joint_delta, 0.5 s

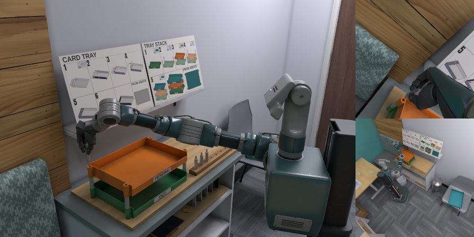R joints 96 1 -62 45 33 -90 57, 762 -7 1034, 15 -6 -99, 91 -39 16, 7, tips 15 34 124, 21 54 125, 3 57 125, -13 50 122, -27 52 110. Torso joints 542. Base. Camera 172 913 1566, 23 -90 -36, -97 -25 0

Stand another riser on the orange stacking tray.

R478517513518510502507493t500509497i499495498m501494497r500500500l500500500
